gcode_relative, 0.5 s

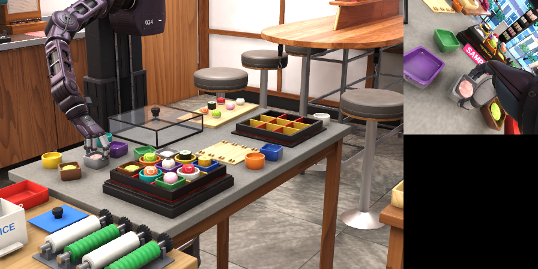R 412 -571 37, 0 0 -100, 100 5 0, 54, tips 12 6 105, 20 72 105, 5 73 105, -8 34 54, -18 33 48. Base. Camera 1602 -1562 607, -59 74 -32, 78 62 -1

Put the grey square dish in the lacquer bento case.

G91 G1 X2.7 Y6.6 Z57.2 A0.0 B0.0 C0.0 S38.7
M100 (middle) 0.0 -1.0 -0.3
M100 (ring) -0.4 -0.1 -3.5
M100 (little) -0.3 0.1 -2.4
